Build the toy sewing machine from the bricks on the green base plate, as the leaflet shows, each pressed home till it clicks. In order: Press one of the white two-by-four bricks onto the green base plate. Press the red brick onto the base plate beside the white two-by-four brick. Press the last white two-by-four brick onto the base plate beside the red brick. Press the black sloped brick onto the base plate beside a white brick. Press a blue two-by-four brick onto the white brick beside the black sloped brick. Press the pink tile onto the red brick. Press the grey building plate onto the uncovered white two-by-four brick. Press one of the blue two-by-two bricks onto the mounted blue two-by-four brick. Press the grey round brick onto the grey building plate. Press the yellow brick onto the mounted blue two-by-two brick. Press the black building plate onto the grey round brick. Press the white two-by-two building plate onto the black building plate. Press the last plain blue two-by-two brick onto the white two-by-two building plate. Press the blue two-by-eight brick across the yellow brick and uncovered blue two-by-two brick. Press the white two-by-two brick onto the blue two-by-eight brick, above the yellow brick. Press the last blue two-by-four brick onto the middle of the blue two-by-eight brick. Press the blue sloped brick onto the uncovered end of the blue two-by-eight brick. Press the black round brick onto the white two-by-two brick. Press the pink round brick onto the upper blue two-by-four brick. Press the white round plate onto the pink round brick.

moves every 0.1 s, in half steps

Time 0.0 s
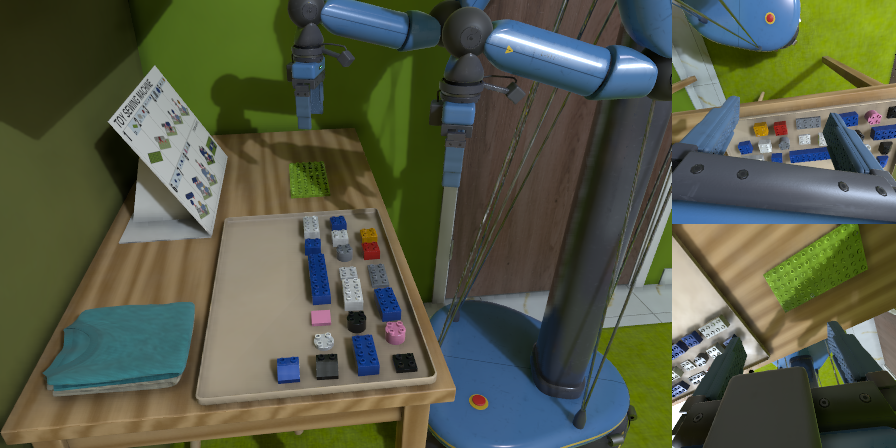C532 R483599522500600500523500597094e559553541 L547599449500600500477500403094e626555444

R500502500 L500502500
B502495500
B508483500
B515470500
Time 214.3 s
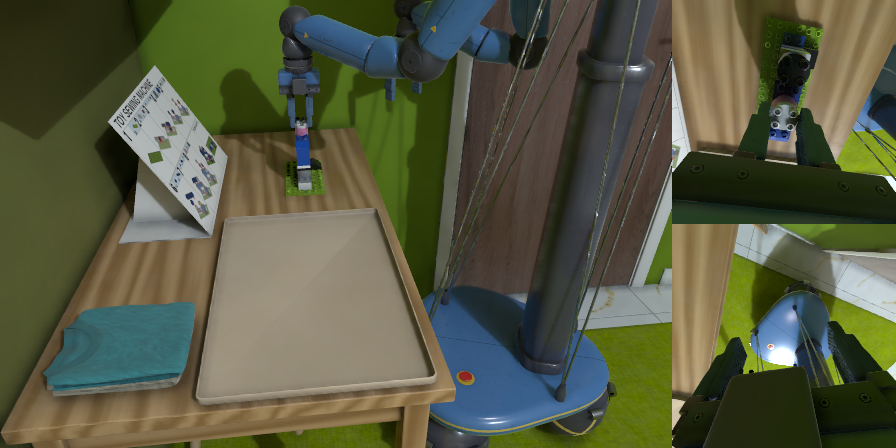C532 R544609598500600499579500562094e614573566 L475610544500600500600500508032e539560496

L500502500
hold
hold
hold
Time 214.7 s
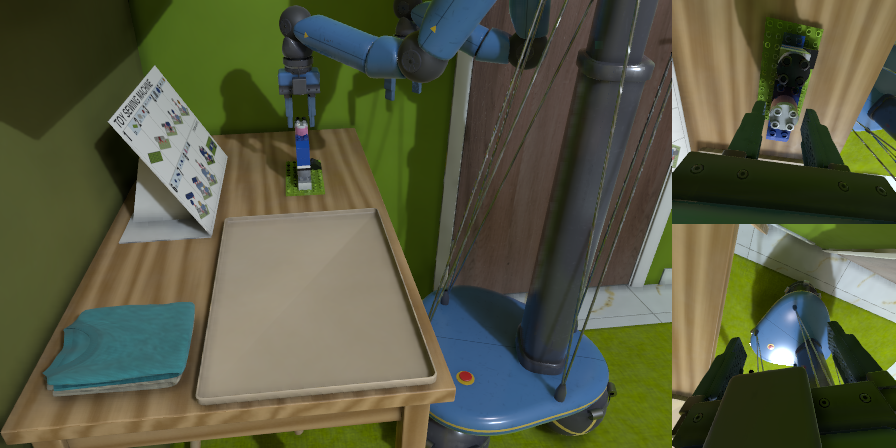C532 R544609598500600499579500562094e614573566 L475610544500600500600500508042e539560496

hold
L500486500
L501468498502500501500
L509452495507500509500
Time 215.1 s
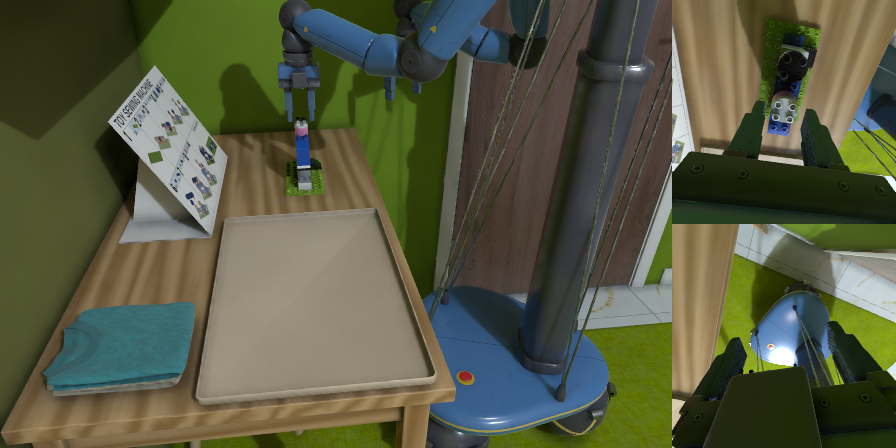C532 R544609598500600499579500562094e614573566 L475605544498600501600502508042e539560496

L522446485514500519500
L541452470518500523500
L556464457518500523500
L557474455518500523500
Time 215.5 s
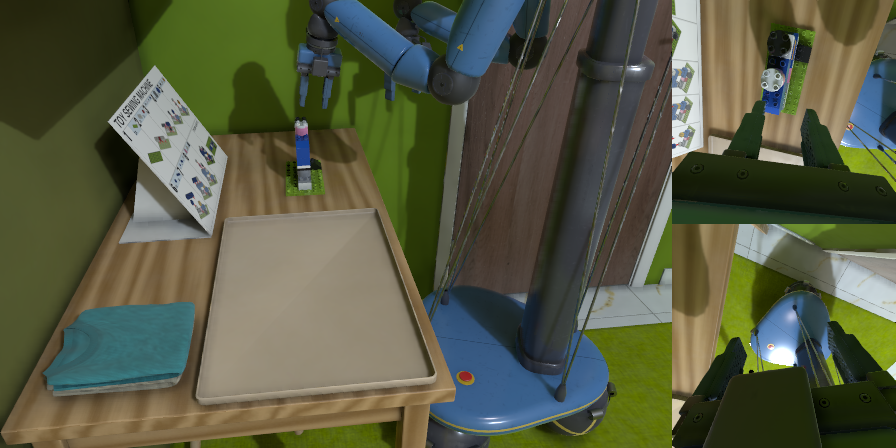C532 R544609598500600499579500562094e614573566 L485594537481597514598518509042e552568486

L550480461518500523500
L540486469516500522500
L528490480516500522500
L515494491
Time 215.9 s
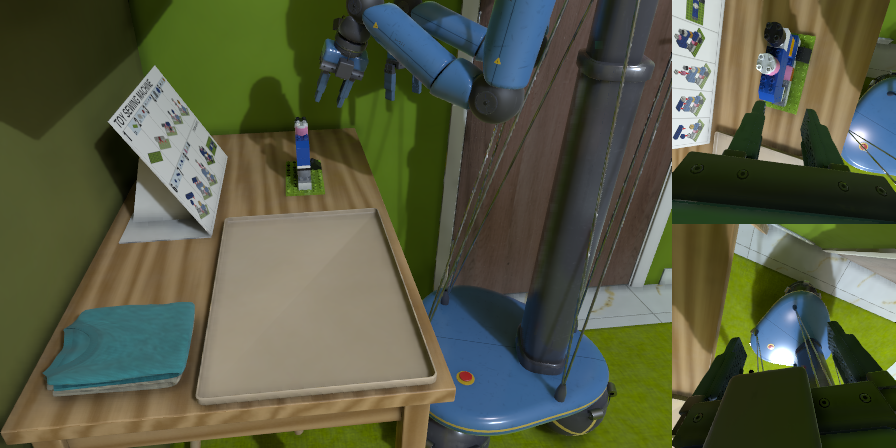C532 R544609598500600499579500562094e614573566 L493591531465590526594532512042e569573473

L503500497503500503500
hold
hold
L500502500
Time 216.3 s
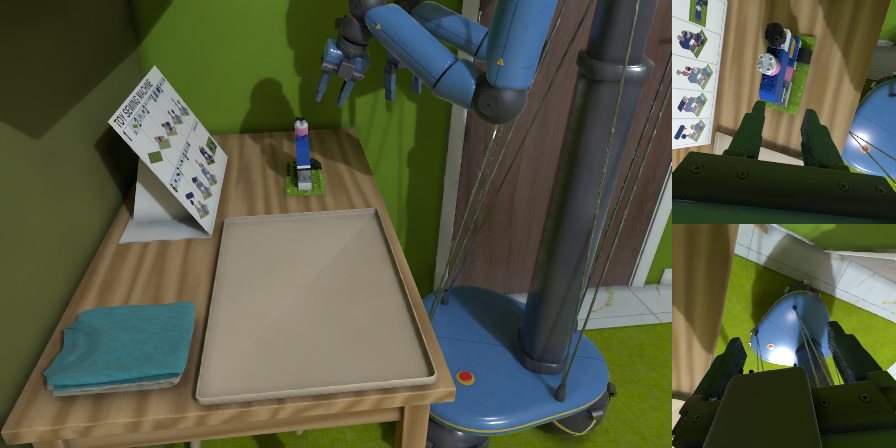C532 R544609598500600499579500562094e614573566 L492591531465590526594533513042e571573472

hold
hold
L503502499
hold
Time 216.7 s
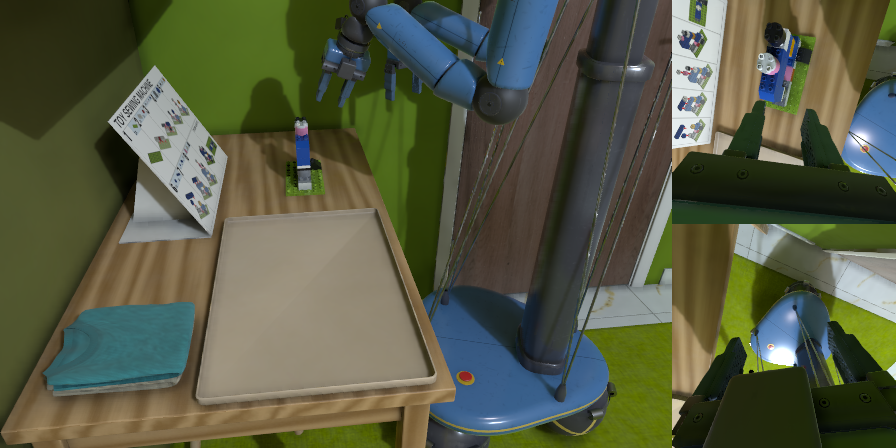C532 R544609598500600499579500562094e614573566 L493591531465590526594533513042e571573472

L500502500
hold
hold
hold
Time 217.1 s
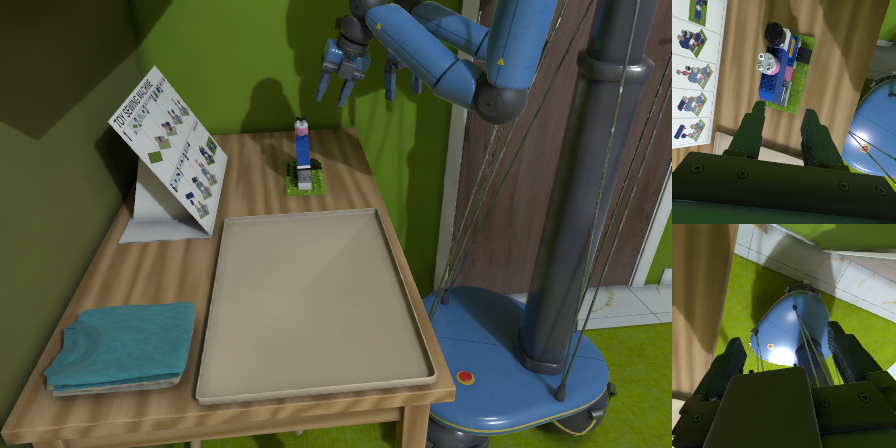C532 R544609598500600499579500562094e614573566 L493591531465590526594533513042e571573472

hold
hold
hold
hold
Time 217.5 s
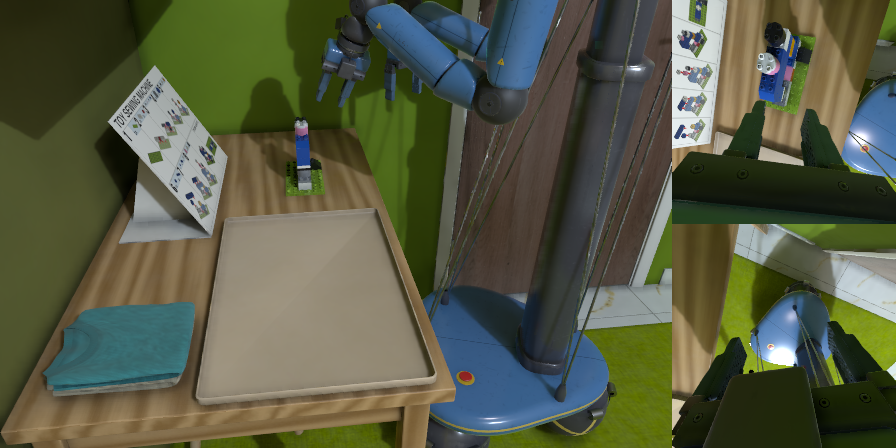C532 R544609598500600499579500562094e614573566 L493591531465590526594533513042e571573472

done
